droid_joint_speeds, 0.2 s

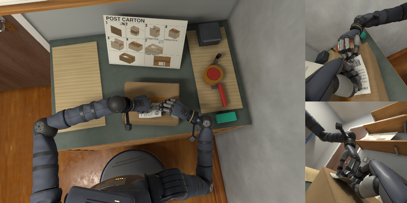R joints -20 28 33 117 120 -68 -63, 390 -283 965, 43 70 -56, 41 40 82, 0, tips 16 41 123, 21 55 125, 4 56 125, -12 51 122, -28 53 109. L joints 81 1 -84 91 83 -59 2, 401 -201 959, -5 -1 -100, -5 100 0, 4, tips 15 -37 124, 21 -56 125, 4 -57 126, -12 -57 122, -27 -59 109. Torso joints 672. Base. Camera 199 -186 2034, 22 -6 -97, -24 -97 0

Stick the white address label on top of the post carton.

[0.02, 0.00, -0.02, -0.05, 0.00, -0.01, -0.03, 1.00, 0.000, 0.000, 0.000, 0.000, 0.000, 0.000, 0.000, 0.000, 0.000, 0.000, 0.000, 0.000, 0.000, 0.000, 0.000, -0.05, -0.01, -0.13, -0.05, -0.02, 0.13, -0.04, 0.96, 0.000, 0.000, 0.000, 0.000, 0.000, 0.000, 0.000, 0.000, 0.000, 0.000, 0.000, 0.000, 0.000, 0.000, 0.000, 0.007, 0.000, 0.000, 0.00]
